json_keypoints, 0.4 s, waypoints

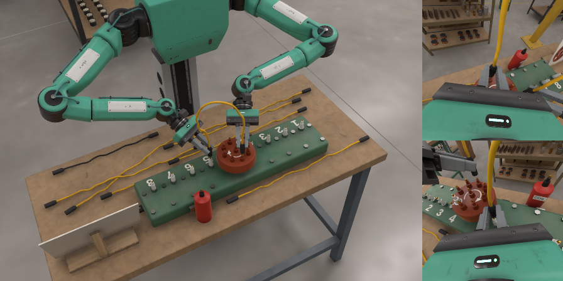R 559 -149 158, 76 43 -49, 49 -87 1, 16. L 639 -55 207, 75 -42 -51, -50 -87 -1, 16. Base. Camera 1542 -560 1320, -63 27 -72, 44 90 -5
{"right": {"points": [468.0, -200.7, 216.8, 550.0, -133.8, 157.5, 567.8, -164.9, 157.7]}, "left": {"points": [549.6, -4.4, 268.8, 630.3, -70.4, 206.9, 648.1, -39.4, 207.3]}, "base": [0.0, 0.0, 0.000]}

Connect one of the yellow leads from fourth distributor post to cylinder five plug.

{"right": {"points": [465.3, -198.2, 193.6, 551.7, -138.3, 135.0, 561.6, -155.7, 135.2]}, "left": {"points": [550.4, -5.2, 251.3, 634.6, -64.9, 189.3, 644.7, -47.5, 189.6]}, "base": [-0.1, 0.0, 0.000]}
